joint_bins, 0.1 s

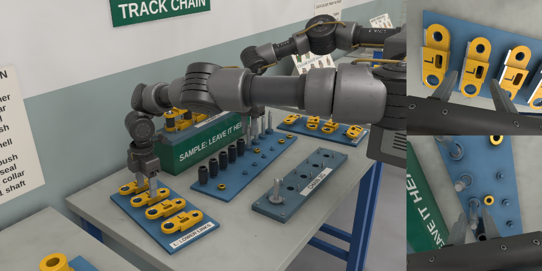R joints 94 -6 -128 48 -62 28 57, 649 -79 91, 0 0 -100, -100 -5 0, 29. L joints 90 22 -128 39 -63 28 16, 671 402 67, 2 0 -100, -99 13 -2, 62. Torso joints 805. Base. Camera -113 947 667, 64 -65 -42, -73 -68 -4

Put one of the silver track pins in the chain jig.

128 128 128 128 128 128 128 0 128 128 128 128 128 128 128 145 128 128 128 128
